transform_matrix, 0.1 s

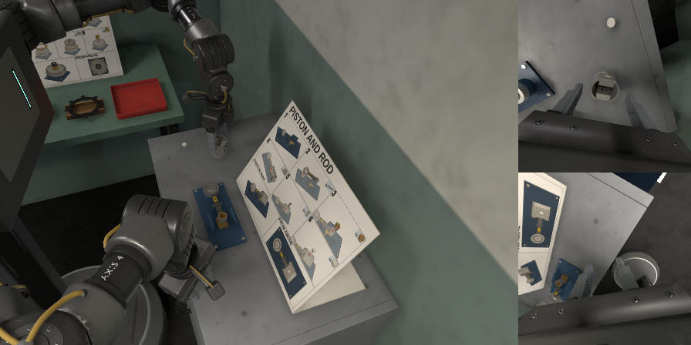R 485 -260 133, 18 13 -98, -54 -81 -21, 40. L 532 241 69, -1 0 -100, 42 91 0, 76. Camera 537 -639 898, 9 66 -75, 99 -9 4
right matrix: 0.820 -0.545 0.176 0.485 -0.568 -0.812 0.134 -0.260 0.069 -0.210 -0.975 0.133; gripper: 0.040
left matrix: -0.909 0.417 -0.006 0.532 0.417 0.909 0.002 0.241 0.006 -0.001 -1.000 0.069; gripper: 0.076

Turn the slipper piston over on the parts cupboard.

right matrix: 0.820 -0.545 0.176 0.485 -0.568 -0.812 0.134 -0.260 0.070 -0.210 -0.975 0.133
left matrix: -0.909 0.417 0.003 0.533 0.417 0.909 0.004 0.241 -0.001 0.005 -1.000 0.055; gripper: 0.067
